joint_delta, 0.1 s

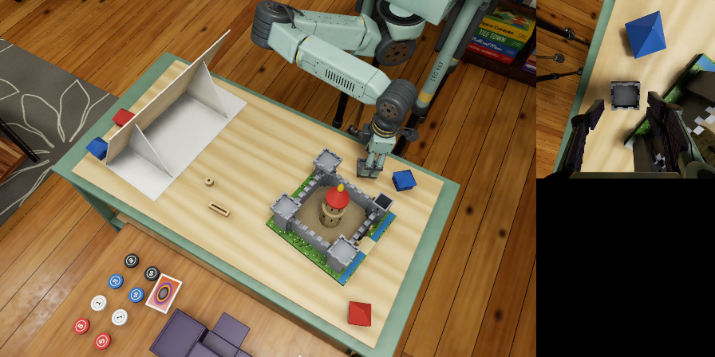R joints 45 107 -74 134 -67 90 -31, 521 138 76, 0 -1 -100, 86 51 -1, 67. Torso joints 601. Base. Camera 1125 260 985, -38 -29 -88, -61 79 0

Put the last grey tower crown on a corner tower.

R498493487508487490502500 B500500500
